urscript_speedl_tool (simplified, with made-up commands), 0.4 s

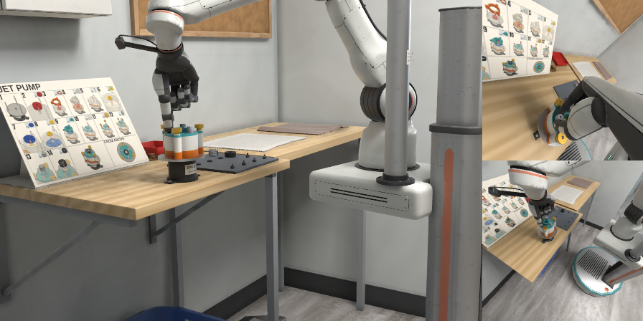R -192 169 1516, 0 100 -2, 1 2 100, 2, tips 22 49 177, 22 83 178, 9 62 97, -14 59 86, -31 57 78. Base. Camera 1174, 0 18 98, 100 2 0

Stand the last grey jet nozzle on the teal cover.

speedl(in_tool([0.000, 0.000, 0.000, 0.00, 0.00, 0.00]), a=5)
rq_move(240)
set_thumb([-0.002, -0.010, 0.000])
set_index([0.000, 0.012, 0.000])
set_middle([0.000, 0.000, 0.000])
set_ring([0.000, 0.000, 0.000])
set_little([0.000, 0.000, 0.000])
set_base([0.000, 0.000, 0.000])
